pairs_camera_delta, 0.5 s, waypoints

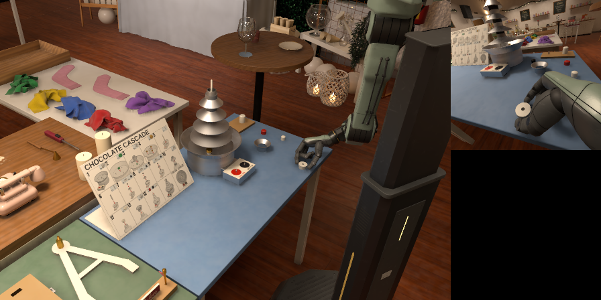R 352 59 1873, -43 90 -6, -80 -35 48, 25, tips 20 24 149, 20 85 150, 8 53 89, -13 48 79. Base. Camera 1113, 3 -83 -56

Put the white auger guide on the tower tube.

position x=+0 y=+0 z=+0 rotation rx=+0.0 ry=+0.0 rz=+0.0 grip=-21 thumb thumb_x=+0 thumb_y=+7 thumb_z=+0 index index_x=+1 index_y=-10 index_z=-1 middle middle_x=+0 middle_y=+0 middle_z=-1 ring ring_x=+0 ring_y=+0 ring_z=+0 | base forward=+0 left=+0 turn_left=+0.0
